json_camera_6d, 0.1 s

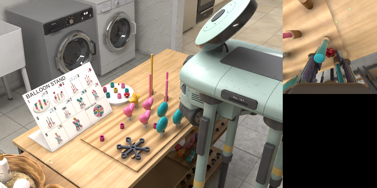R 252 52 1793, 0 84 54, 90 -24 37, 42. Base. Camera 1068, -1 -84 -54
{"arm": {"position": [0.252, 0.052, 1.793], "rotation": [-0.440, -0.483, 0.757, 0.898, -0.240, 0.369], "gripper": 0.042}, "base": [0.000, 0.000, 0.000]}

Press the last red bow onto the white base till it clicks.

{"arm": {"position": [0.252, 0.063, 1.800], "rotation": [-0.440, -0.483, 0.757, 0.898, -0.241, 0.368], "gripper": 0.042}, "base": [0.000, 0.000, 0.000]}
